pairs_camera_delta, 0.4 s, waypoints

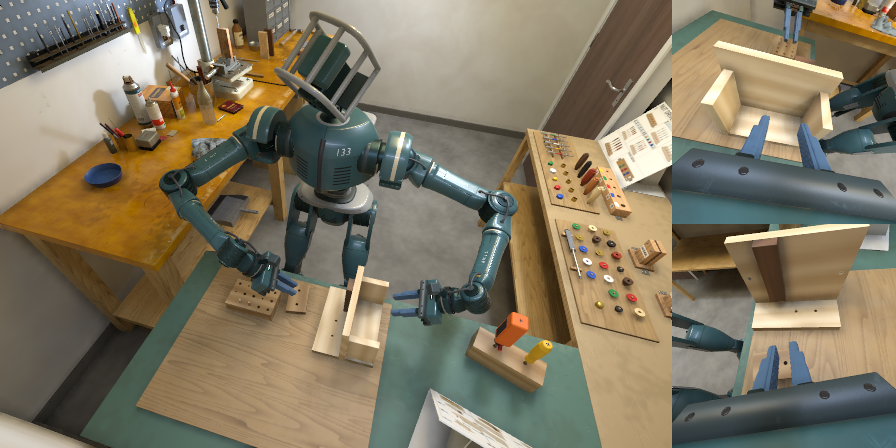R -128 186 958, 67 53 52, -3 71 -70, 16. L 169 224 915, -83 21 52, 24 -71 66, 40. Base. Camera 978, 5 -67 -74

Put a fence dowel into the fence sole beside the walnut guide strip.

R: position x=-141 y=+29 z=+19 rotation rx=+1.3 ry=-25.8 rz=+2.1 | L: position x=+0 y=+0 z=+0 rotation rx=+0.0 ry=+0.0 rz=-0.1 | base forward=+0 left=+0 turn_left=+0.0
